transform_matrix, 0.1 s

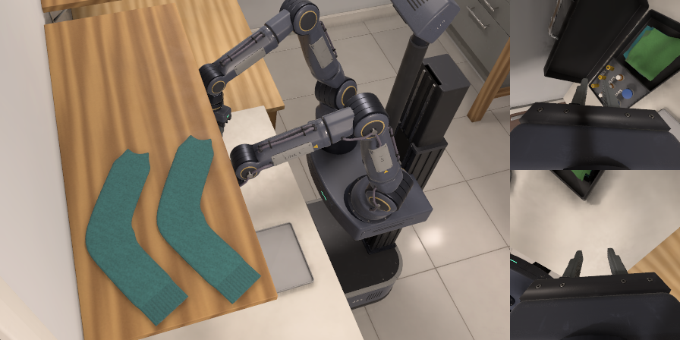R 501 -155 177, 4 4 -100, 69 -72 0, 47. L 637 160 254, 67 5 -74, -62 -51 -60, 27. Base. Camera 725 866 1466, -20 -54 -82, -95 30 3
right matrix: 0.723 0.690 0.041 0.501 0.689 -0.724 0.044 -0.155 0.060 -0.003 -0.998 0.177; gripper: 0.047
left matrix: 0.408 -0.617 0.673 0.637 -0.858 -0.512 0.050 0.160 0.314 -0.598 -0.738 0.254; gripper: 0.027
base: 0.000 0.000 0.000

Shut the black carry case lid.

right matrix: 0.758 0.651 0.039 0.488 0.650 -0.759 0.043 -0.164 0.057 -0.008 -0.998 0.177; gripper: 0.052
left matrix: 0.312 -0.595 0.741 0.665 -0.912 -0.406 0.058 0.152 0.266 -0.694 -0.669 0.264
